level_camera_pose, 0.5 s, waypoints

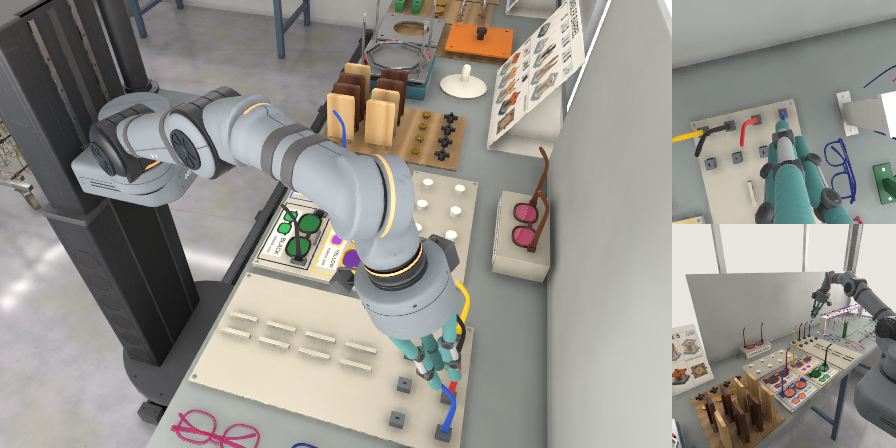R 136 584 306, 36 93 -11, 20 -19 -96, 16. Camera 768, 0 72 70, 100 0 0
R534646326536593489520481404016

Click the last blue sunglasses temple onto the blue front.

R542665324536593488519480404016
